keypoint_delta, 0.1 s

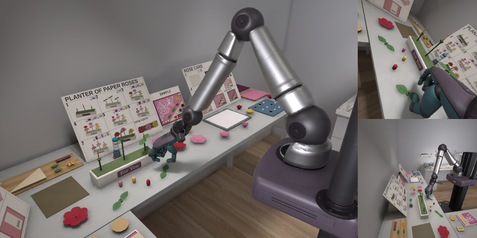R -72 602 836, 1 100 0, -99 1 15, 14, tips 18 26 107, 17 67 108, 6 43 74, -10 40 66, -21 39 59. Base. Camera 645, -1 44 90, 100 2 0

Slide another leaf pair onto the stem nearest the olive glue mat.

R501505498504499500495499502i500501500m500500499r500499500l500500500
